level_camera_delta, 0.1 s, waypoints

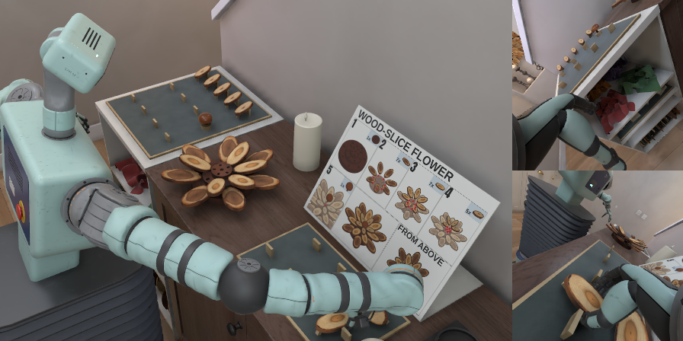R 156 971 736, -19 98 -6, -52 -5 85, 38, tips 12 11 104, 17 62 105, 4 62 105. L -587 1007 1462, 0 100 0, -86 0 -51, 81, tips 13 10 103, 18 -89 104, 3 -90 105. Base. Camera 1816, -1 62 78, 100 1 0

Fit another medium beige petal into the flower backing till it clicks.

R500499500500500500485t502524495i499484496m500491497 L500500500500500501500t500500500 B500499500
